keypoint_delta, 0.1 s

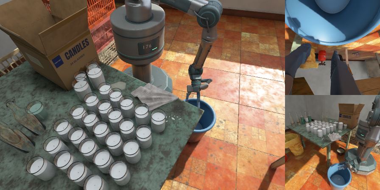R 305 967 650, 0 62 -79, 95 -24 -19, 60. Camera 1305, -5 78 62, 100 6 0

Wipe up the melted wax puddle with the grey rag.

R500500500
